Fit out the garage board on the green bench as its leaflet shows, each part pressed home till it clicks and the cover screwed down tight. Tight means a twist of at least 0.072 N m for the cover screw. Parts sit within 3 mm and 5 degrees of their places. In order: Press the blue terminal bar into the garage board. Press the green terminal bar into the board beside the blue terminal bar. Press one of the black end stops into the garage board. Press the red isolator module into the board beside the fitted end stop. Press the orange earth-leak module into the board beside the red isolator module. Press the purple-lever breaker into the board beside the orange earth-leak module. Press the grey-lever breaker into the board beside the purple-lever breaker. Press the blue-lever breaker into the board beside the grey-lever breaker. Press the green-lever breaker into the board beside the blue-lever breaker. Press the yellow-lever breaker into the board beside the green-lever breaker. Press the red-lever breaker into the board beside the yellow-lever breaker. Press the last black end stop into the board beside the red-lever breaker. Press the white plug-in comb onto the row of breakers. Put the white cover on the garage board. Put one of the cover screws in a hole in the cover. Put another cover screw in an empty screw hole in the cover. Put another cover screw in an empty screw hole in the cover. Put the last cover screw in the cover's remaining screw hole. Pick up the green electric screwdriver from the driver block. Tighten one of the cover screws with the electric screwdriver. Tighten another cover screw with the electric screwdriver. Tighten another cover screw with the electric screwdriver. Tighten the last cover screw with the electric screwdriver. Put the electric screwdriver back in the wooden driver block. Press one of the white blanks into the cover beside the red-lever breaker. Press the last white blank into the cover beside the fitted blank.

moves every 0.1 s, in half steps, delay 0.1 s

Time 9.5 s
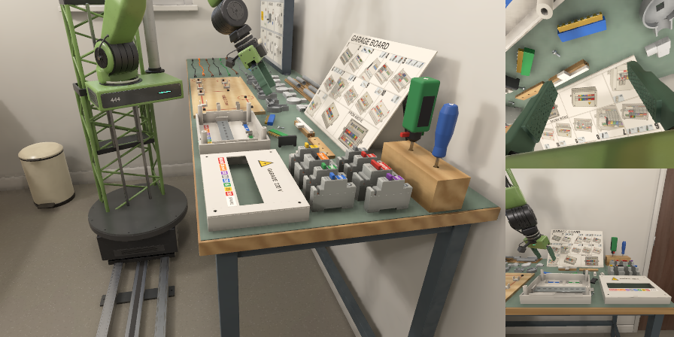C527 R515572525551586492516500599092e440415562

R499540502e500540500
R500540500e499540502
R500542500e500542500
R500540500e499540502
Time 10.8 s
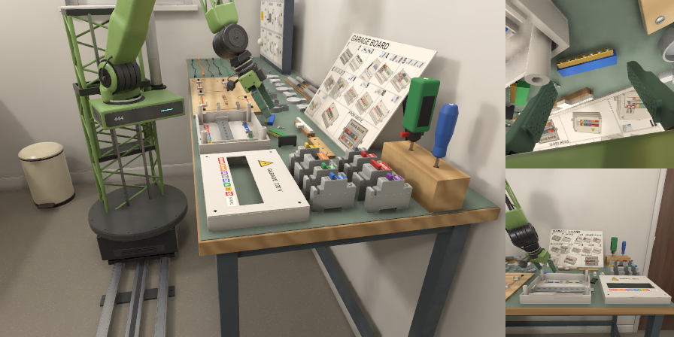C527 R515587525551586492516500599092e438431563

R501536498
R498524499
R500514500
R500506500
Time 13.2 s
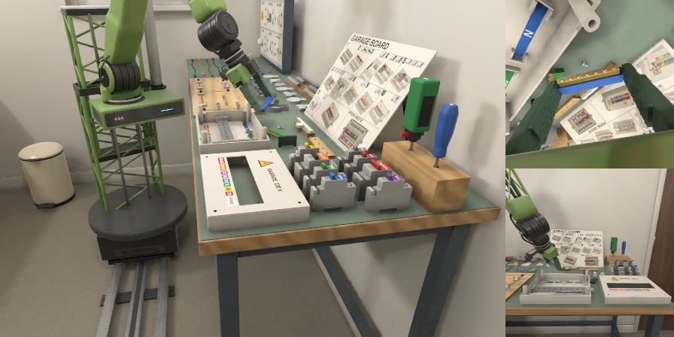C527 R509576509556583499543472586079e426429554

R476486436542542494500
R477488434544542494500
R475490432546542495500
R475492432546542495500
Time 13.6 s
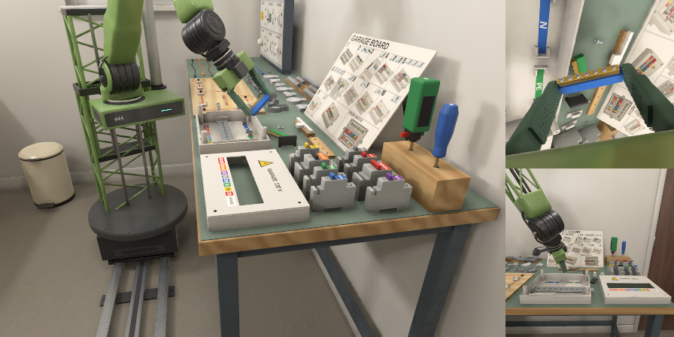C527 R504573494561579508564446555079e421432543

R475492432546542495500
R475494432547540498500
R473498431549538500500
R473498431549538500500
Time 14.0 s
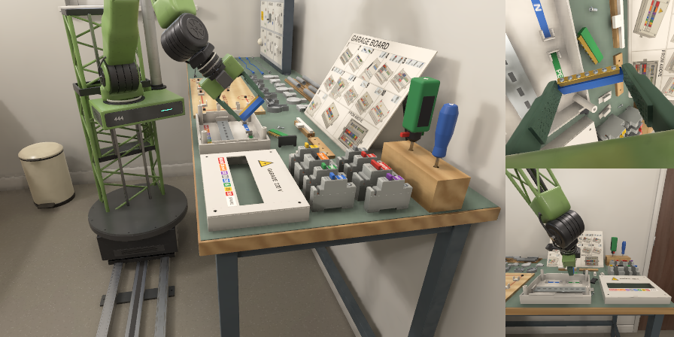C527 R498572479566574516573432510079e416438530

R473496433551538501500
R475498432550538503500
R475500432550536503500
R475500432552534503500
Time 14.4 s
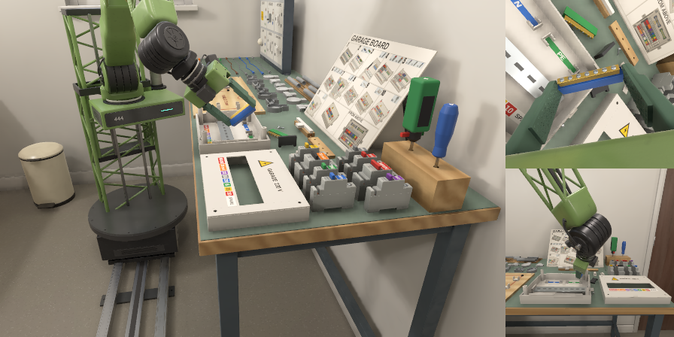C527 R492571464570567524571439464079e412445518

R473504431553534506500
R475504432552532508500
R475506432552532508500
R474510429550530507500
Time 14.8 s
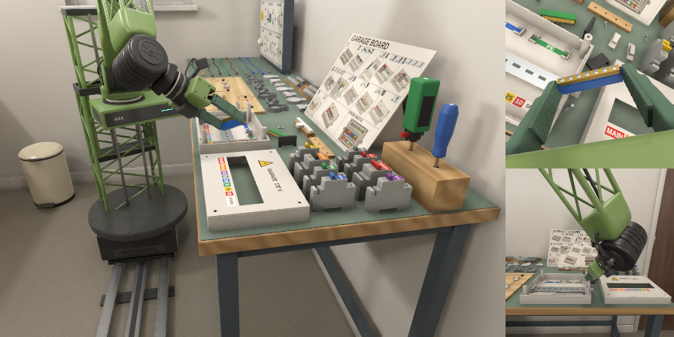C527 R487572449574560531559465427079e408455504

R472514429549526507500
R473524431540520506500
R475534438528514506500
R484538456514508503500
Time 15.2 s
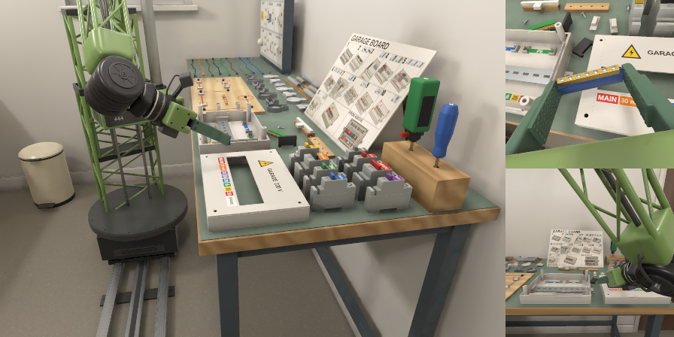C527 R481575436576553536547493412079e405464494

R491536478506504500500
R498530493
R499520497
R500512500
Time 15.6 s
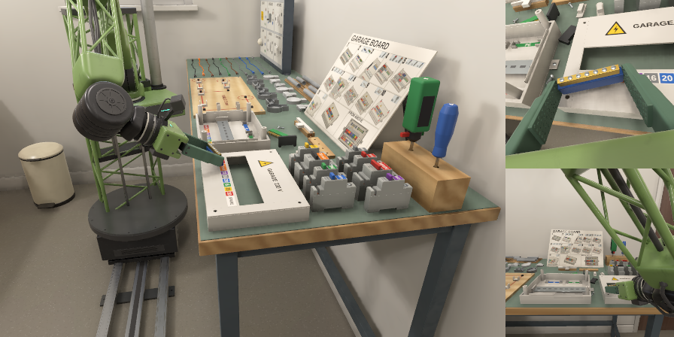C527 R479583429577551537544500410079e404473487

R500504500
hold
hold
R500502500499500502513
hold
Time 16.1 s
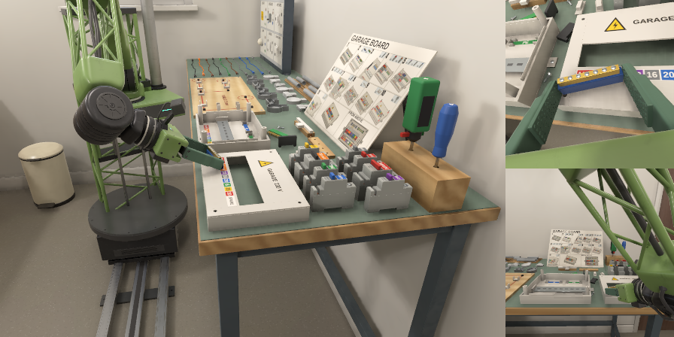C527 R479584429577552537543500410080e404473487

hold
hold
hold
hold
R492490497
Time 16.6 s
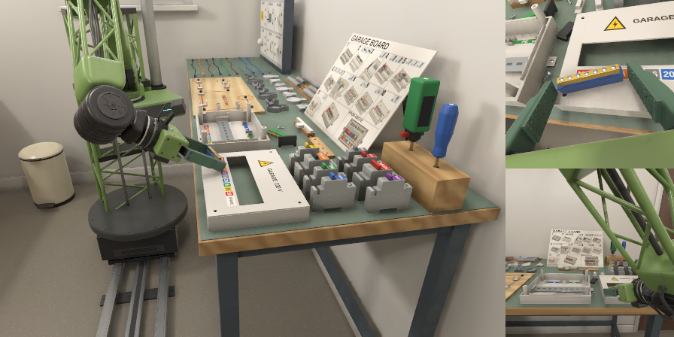C527 R479584429577552537543500410092e404473487

R484482492499500502500
R478480490493500513500
R480486491488500528500
R491488497480500544500
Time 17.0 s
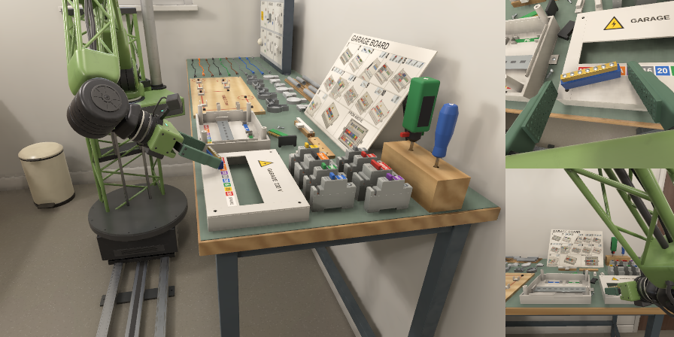C527 R475581428573558535544500410092e403468490

R502494501474500556500
R511500506471500558500
R513504507472500556500
R511508504474500555500
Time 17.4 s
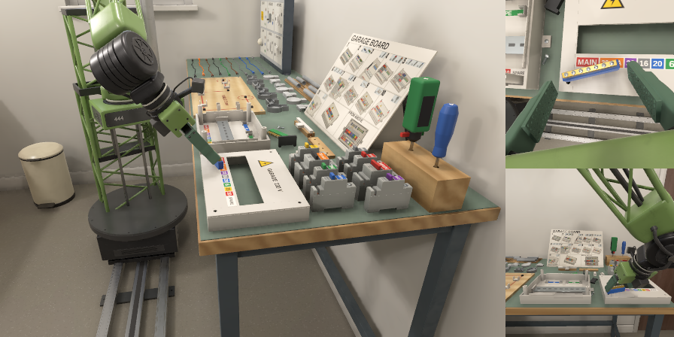C527 R476580428544587522543500410092e412458503

R511510504476500551500
R509512503477500547500
R509512503479500541500
R508514503486500527500
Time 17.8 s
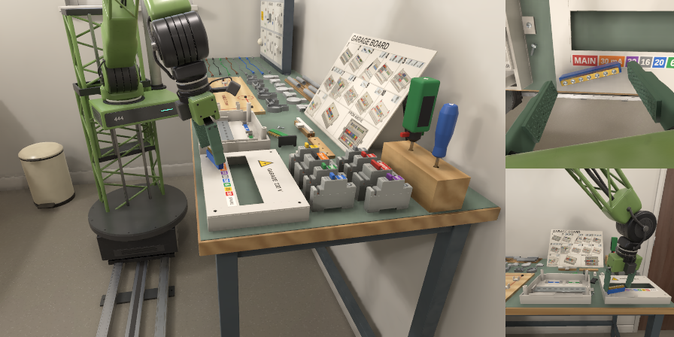C527 R478582429510599505543500410092e425457511

R502514501493500514500
R500510500
R502504501499500504500
hold
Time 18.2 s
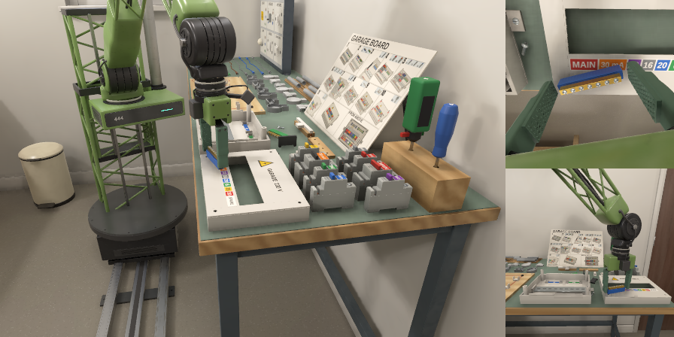C527 R478585429500600500543500410092e428458511

hold
R499502502501498498500
R497502501501498498480
hold
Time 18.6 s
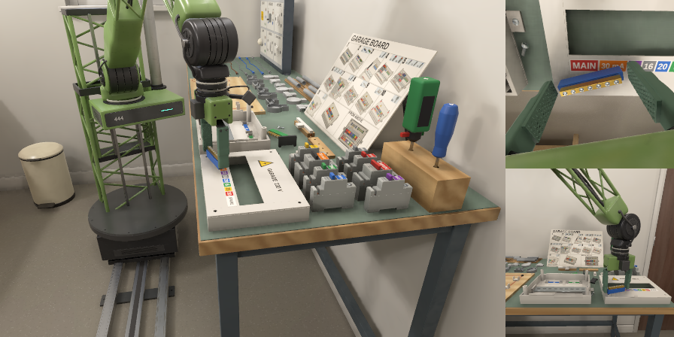C527 R478585429500600500544500410092e428458511

hold
hold
hold
hold
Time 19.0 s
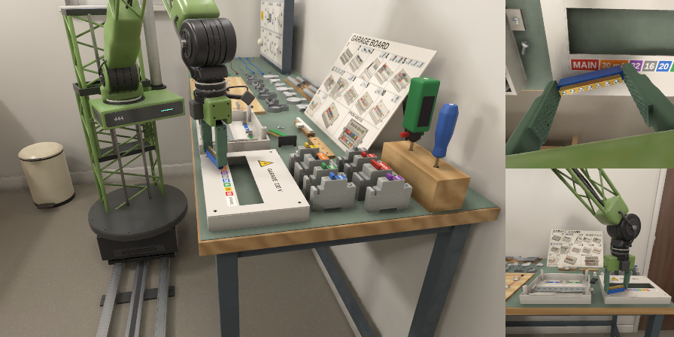C527 R478585429500600500544500410079e427458511

R500500500500500500492
hold
hold
hold
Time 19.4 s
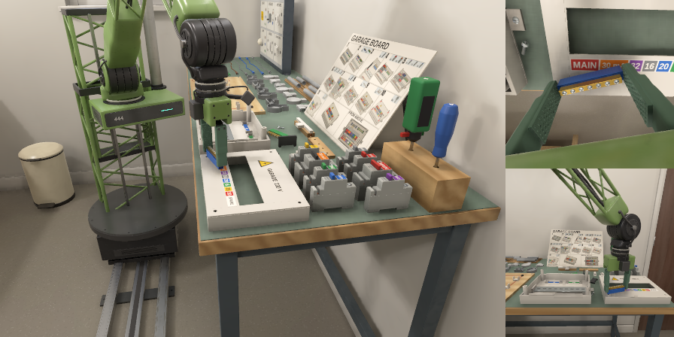C527 R478585429500600500544500410079e428458511

hold
R501490503
R503480510
R507476534
R512482562500502500500
R519488590500508500500
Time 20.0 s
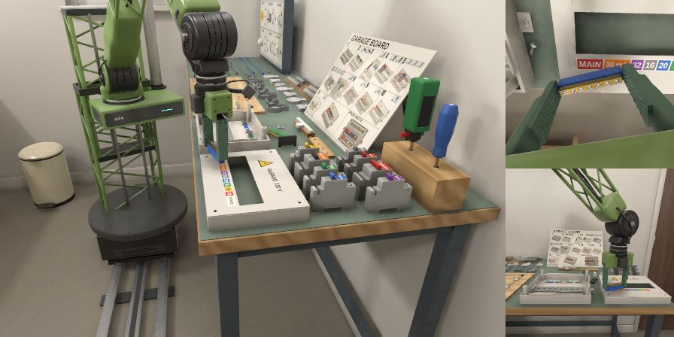C527 R479581432500600500544500410079e427455514

R523490608500512500500
R525492615500512500500
R525496615502514501500
R525500615502514501500
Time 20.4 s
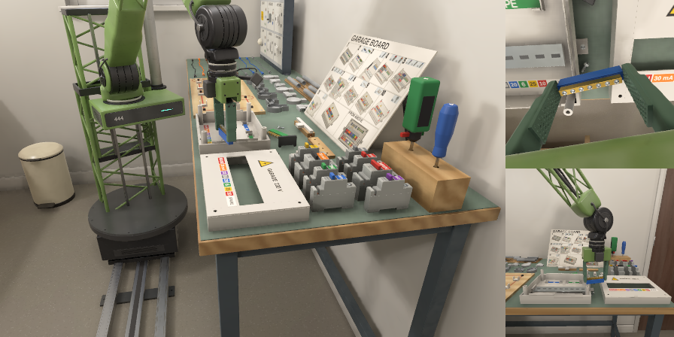C527 R484579458501600499536499407079e430443532

R525500615502514501500
R525500615502514501500
R525504615502512501500
R523510610500512500500
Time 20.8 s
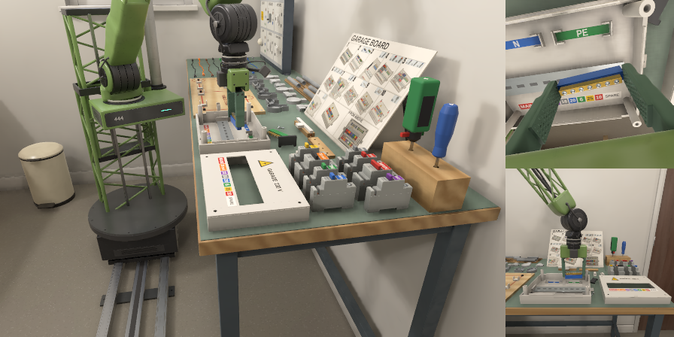C527 R490580483500600500525500403079e433436546

R521516603500512500500
R517524583
R513530560502502501500
R508530532502502501500
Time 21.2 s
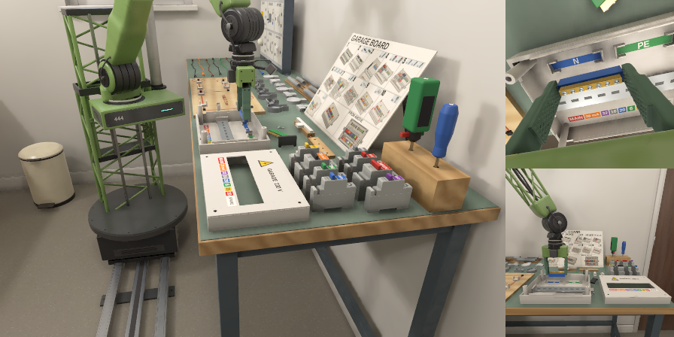C527 R494584503500600499519499402079e437434554

R504522512
R500512500
R498504499
hold
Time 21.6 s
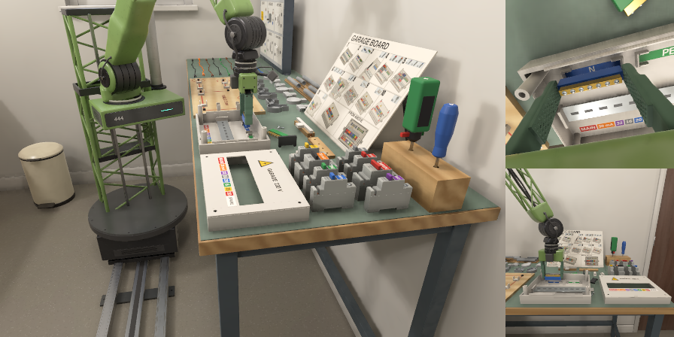C527 R495588506500600500518500402079e439436554

hold
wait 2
R503508497
R506516494499500497500
R506522494
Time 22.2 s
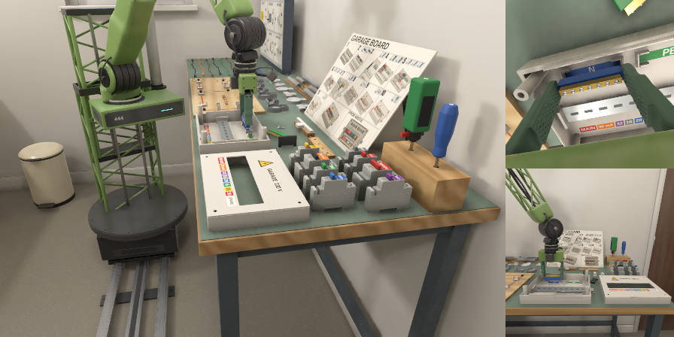C527 R495589506500600500518500402079e440437553

R501522498
R500526500
R500526500
R501526498
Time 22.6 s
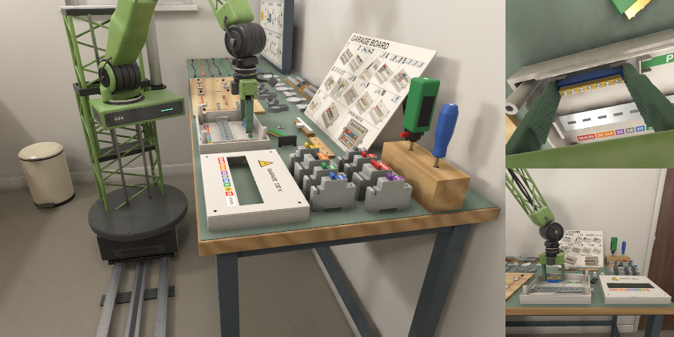C527 R495592505501600500518500402079e441438551

hold
hold
R500520500
R501512498
R501506498
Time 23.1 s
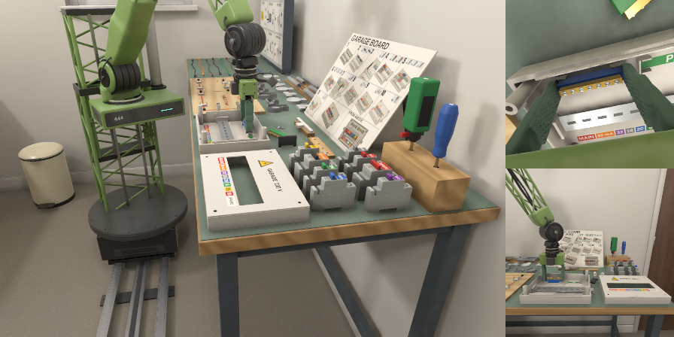C527 R495592505501600500518499402079e441438552

R501502498500500500513
hold
hold
hold
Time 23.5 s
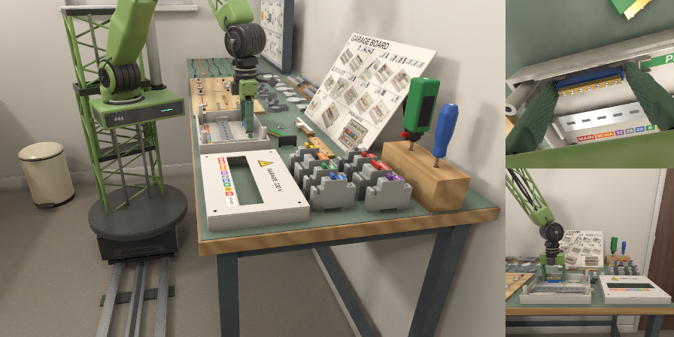C527 R495592505501600500518500402092e441438551

hold
hold
R497486497
R494472494
R495462490500498500500
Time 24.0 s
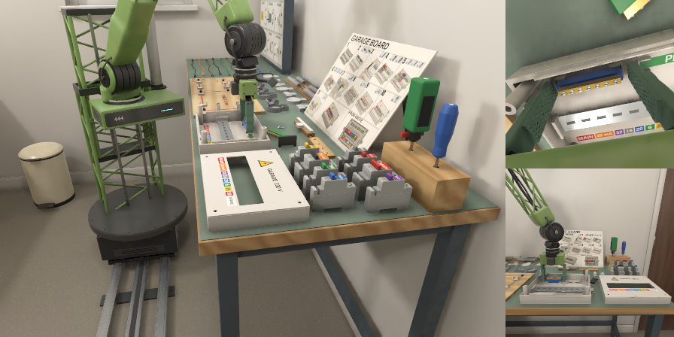C527 R495590505501600500518500402092e439436552

R500464487500492500500
R507470487500474500500
R514480486501456498500
R517490487503446499500
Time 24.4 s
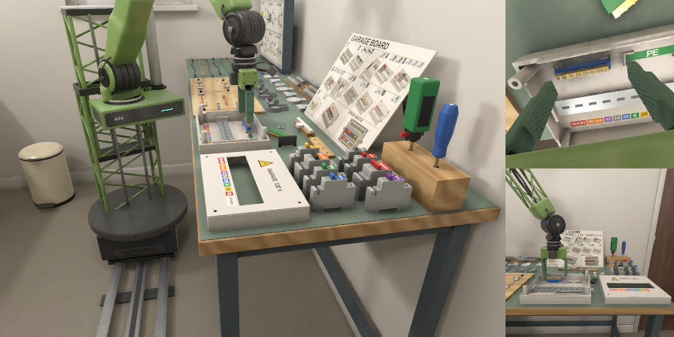C527 R495583502501600500527499404092e436434553

R515492488503442499500
R516494491501442498500
R513494492499442496500
R516494491499440496500
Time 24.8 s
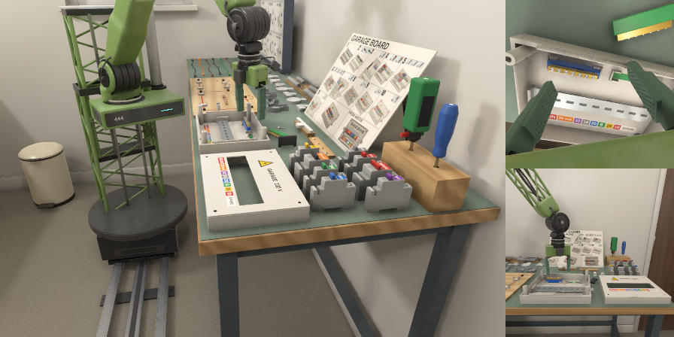C527 R499581500502600502569500428092e437435552

R514494490501440496500
R515496493501440496500
R513496492499440496500
R516496491499442496500
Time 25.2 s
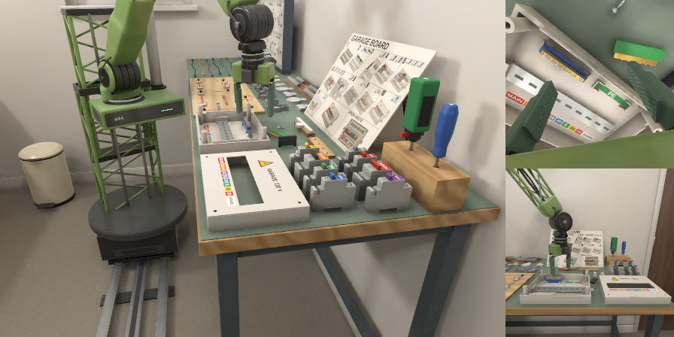C527 R502580498504600504592498461092e438436551

R516496491499442496500
R515498493499440496500
R515496493498440493500
R516498491498440493500
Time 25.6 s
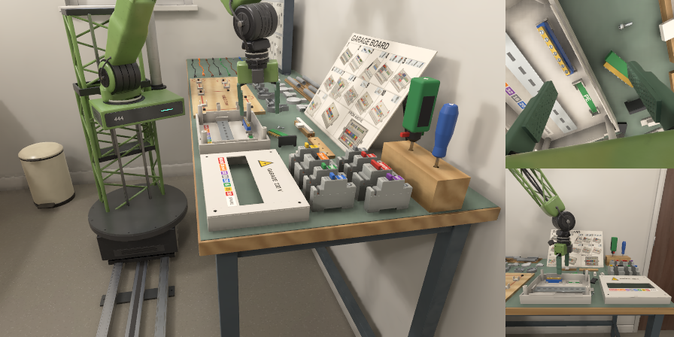C527 R506579496506600505599494511092e439438549

R513496492498442493500
R515498493498442493500
R516498491498440493500
R518500491496440494500
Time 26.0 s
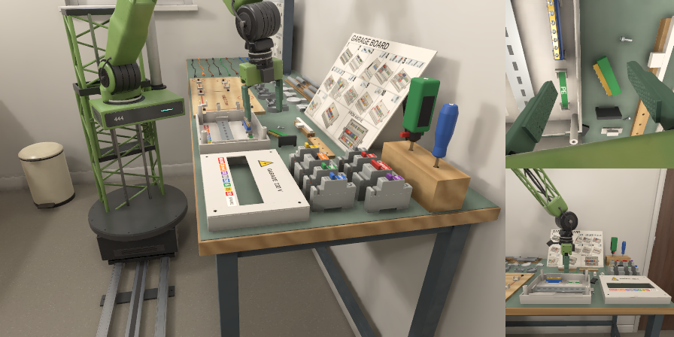C527 R509578494508599507584489554092e440439548

R515500493496440492500
R515500493496442492500
R516502491496442492500
R517506493496440492500
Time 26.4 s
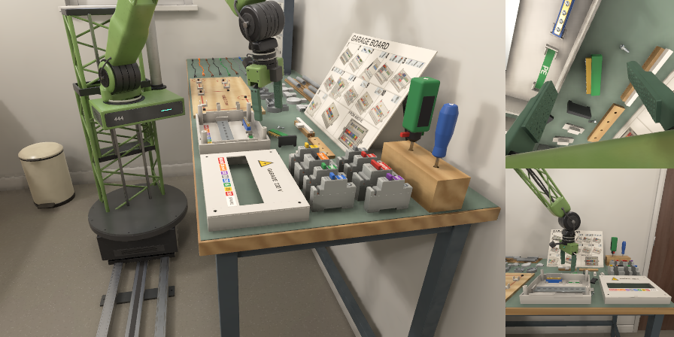C527 R513579492510599508551488585092e442441546

R513506492494442492500
R513508492494442492500
R513508494495442490500
R513510494495442490500
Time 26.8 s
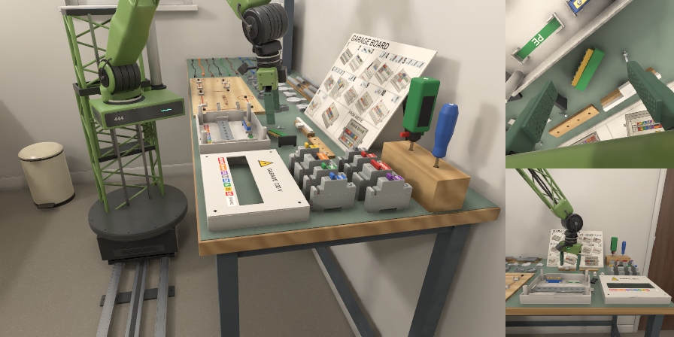C527 R516580491512599510508489599092e443443544

R510512495494442492500
R510516497494442492500
R510518497493444489500
R508518496493450489500
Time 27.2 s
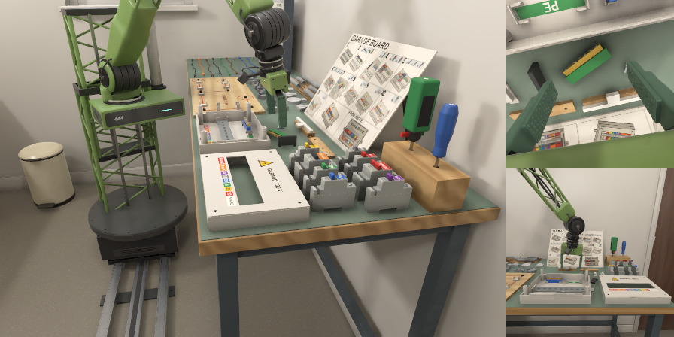C527 R518583490514598512464494593092e445446542

R505522498494458492500
R503522499498472495500
R500518500499486497500
R500510500
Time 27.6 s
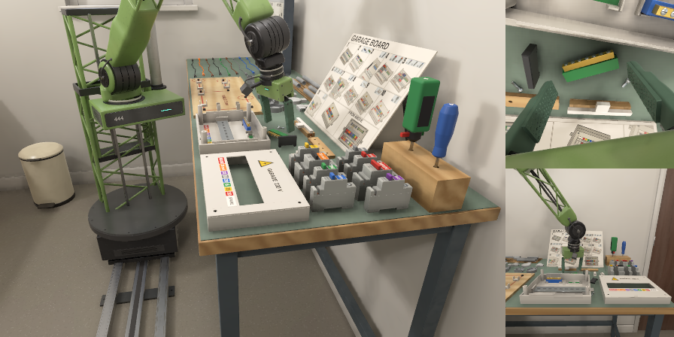C527 R519587489516598513440500580092e447448539

hold
hold
R499514502
R499530502
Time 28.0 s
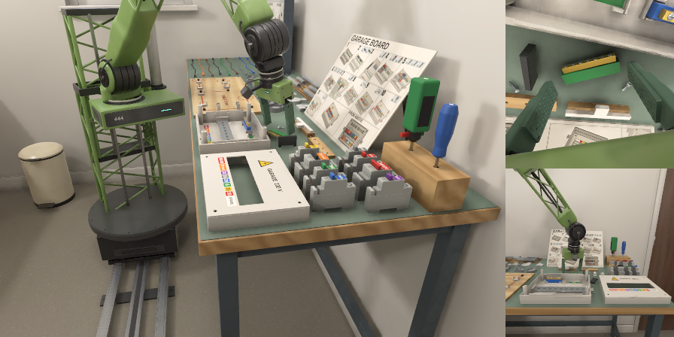C527 R519589489517598513439500579092e447449539

R499532502
R500524500
R500512500
hold
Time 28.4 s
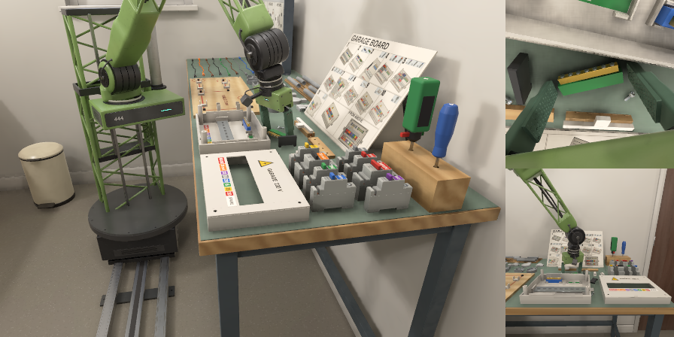C527 R519595489517598513439500579092e449451537

R500502500499500502480
hold
hold
hold
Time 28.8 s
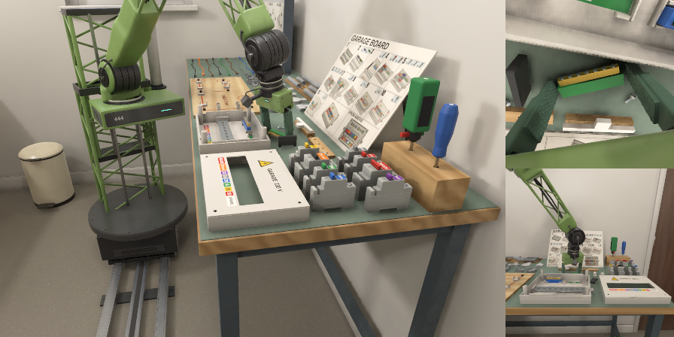C527 R519595490516598512439500579083e449451537

hold
hold
R500500500501500498492
hold
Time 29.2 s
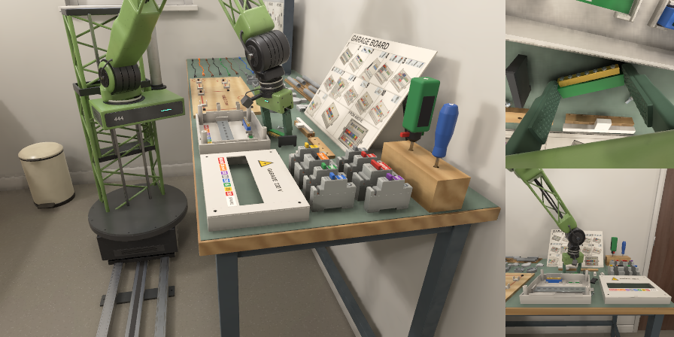C527 R519595490516598512439500579079e449451537

hold
hold
hold
hold
R500484500
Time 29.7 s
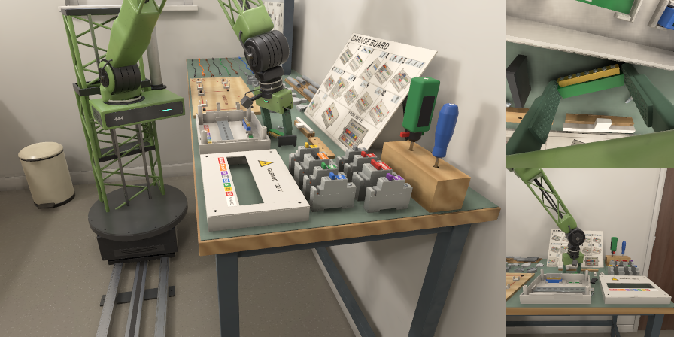C527 R519595489517598513439500579079e449451537

R498464499502504501500
R495442496508516503500
R491428488514532503500
R483432481521548505500
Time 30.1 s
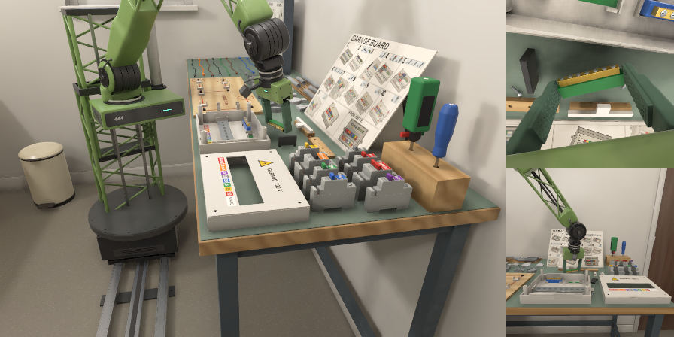C527 R518583488517597516450495586079e444447539

R479444476529558508500
R478458471533562508500
R475466468533564508500
R474474465535564510500
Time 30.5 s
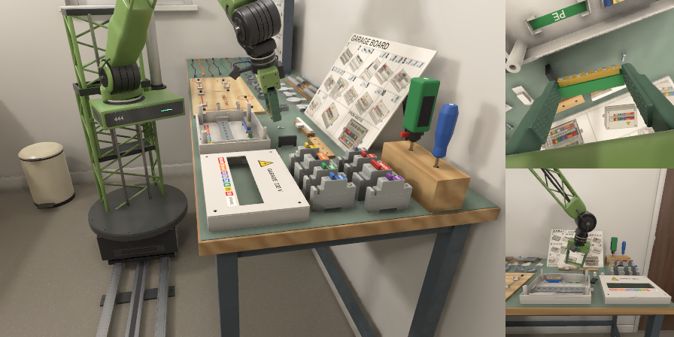C527 R513573482522593529495471596079e437446534

R473480463536564511500
R472484460536562511500
R472488458537562509500
R472494458539560510500
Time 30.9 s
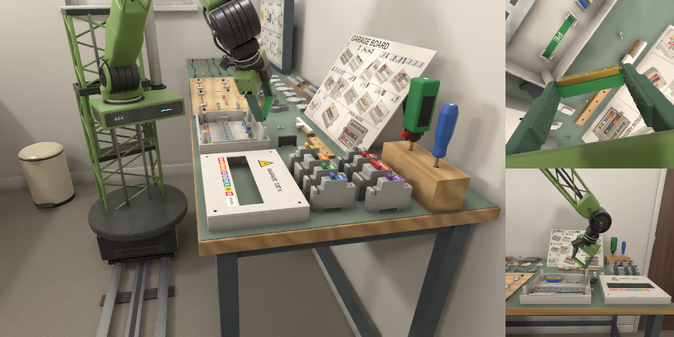C527 R507569474532585542541448575079e431449524

R471494456540560512500
R473496456542558513500
R473500456543556511500
R471502456545556510500
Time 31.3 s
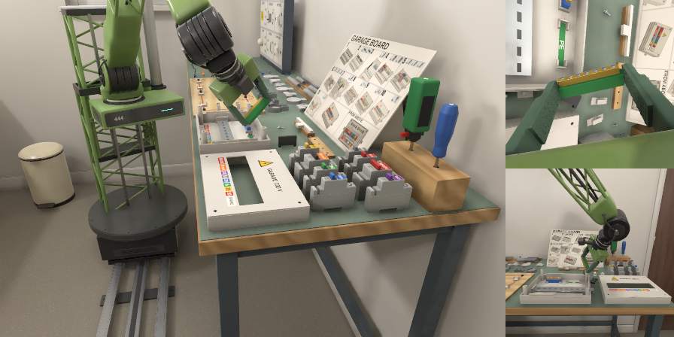C527 R501569464545574550571436530079e424454513

R471500456547554510500
R472502454549552511500
R472502452550550509500
R471502451550548507500
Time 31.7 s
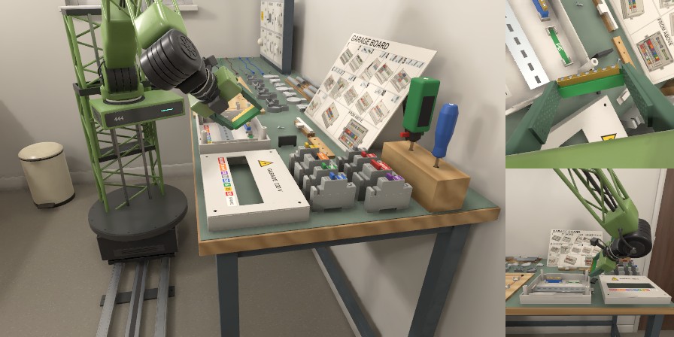C527 R495569454561559553577441476079e417461502

R471506450552548508500
R471506450555546507500
R471508450556542505500
R472512448559540502500
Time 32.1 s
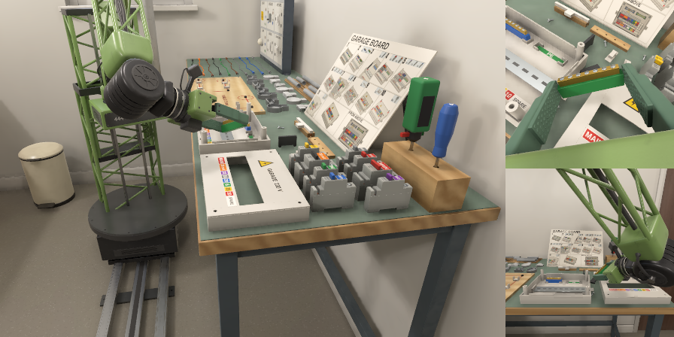C527 R488570443576541550564465431079e409468492

R470518447557536501500
R467528448549530500500
R470536453537522498500
R480542467522514497500
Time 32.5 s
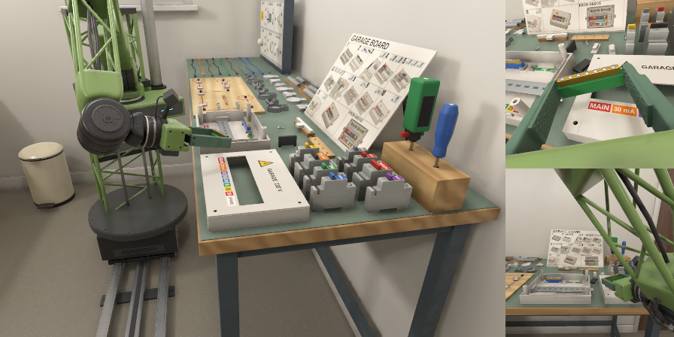C527 R481576431587523543545496411079e403479482

R489542483511506500500
R497530497
R499520497
R500510500
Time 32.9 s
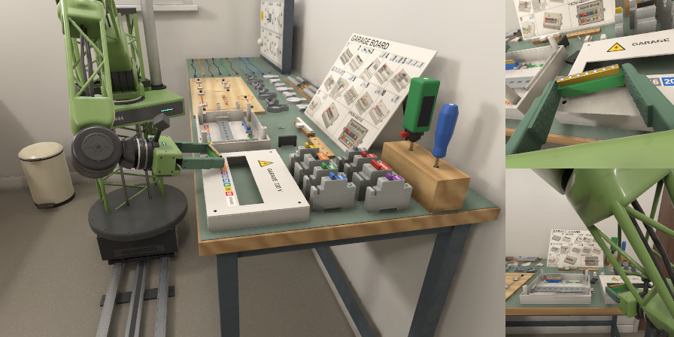C527 R480583429588521542543500410079e402485478

hold
hold
R500500500500500500513
hold
hold
